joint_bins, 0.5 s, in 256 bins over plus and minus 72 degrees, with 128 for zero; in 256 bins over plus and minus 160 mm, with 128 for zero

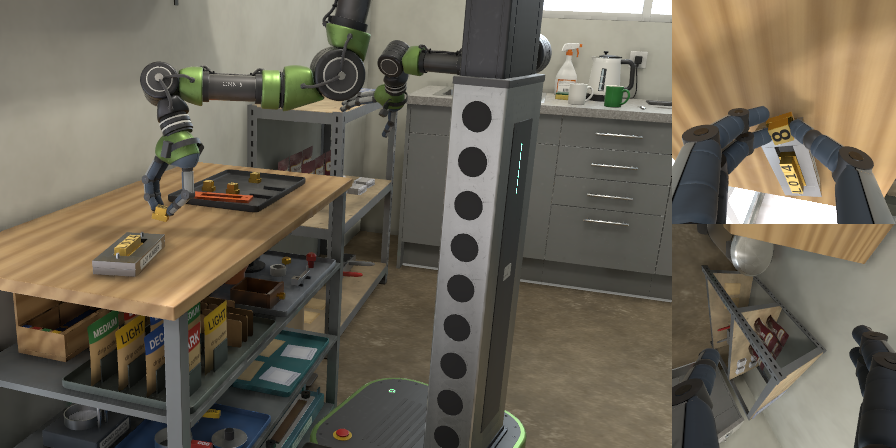R joints -3 -34 125 -32 -82 -14, 370 -295 167, 75 -19 -63, 61 58 54, 126, tips 0 -75 146, 12 74 147, -12 74 147. L joints 41 4 87 -23 -111 -36, 360 511 77, 18 14 -97, -98 -9 -19, 17, tips 0 14 145, 12 -23 147, -12 -18 145. Torso joints 789. Base. Camera -626 1486 450, 50 -82 -28, -85 -53 4

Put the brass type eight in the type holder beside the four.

128 128 128 128 128 128 255 128 128 128 128 128 128 128 128 128 137 142 108 123 130 115 4 128 128 128 128 128 128 128 128 128 128 128 128 128
